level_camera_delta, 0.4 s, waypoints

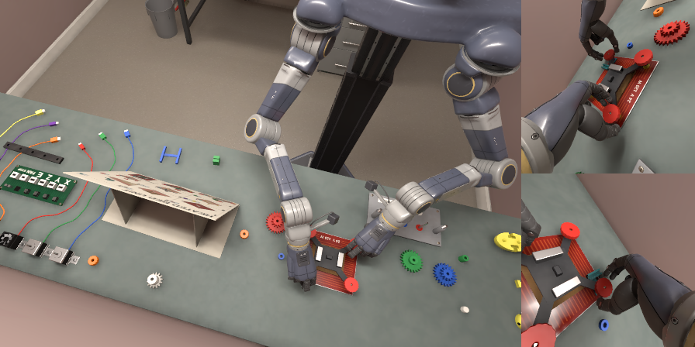R 154 873 138, 0 100 0, 24 0 -97, 47, tips 15 15 124, 24 77 125, 6 78 125, -10 41 66, -21 40 59. L 332 873 219, 0 100 0, 73 0 69, 47, tips 15 -15 125, 24 -78 126, 7 -78 125, -10 -41 66, -21 -39 59. Base. Camera 921, 3 88 47, 100 -3 0

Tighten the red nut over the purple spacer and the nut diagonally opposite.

R500500500500501500498t500502500i500498500m500498500r500499500l500499501 L501501499500500499497t500497500i500502500m500503500r500500500l500500500 B500500500
